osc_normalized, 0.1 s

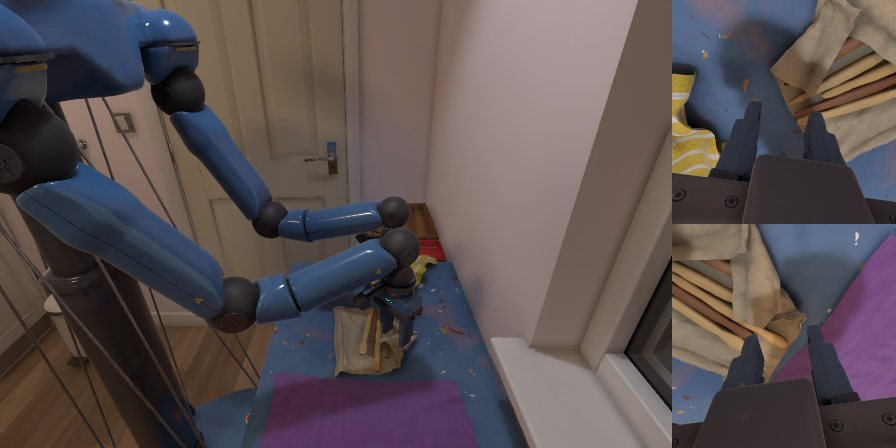R 566 -49 914, 0 0 -100, 67 -74 0, 41. L 568 115 904, 0 0 -100, -67 -74 0, 40. Base. Camera 494 -612 1504, -7 87 -48, 100 6 -5

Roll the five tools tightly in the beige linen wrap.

[-0.001, -0.018, -0.004, 0.004, -0.001, -0.106, 0.14, -0.002, -0.020, -0.016, 0.001, 0.000, 0.107, 0.15, 0.000, 0.000, 0.000]
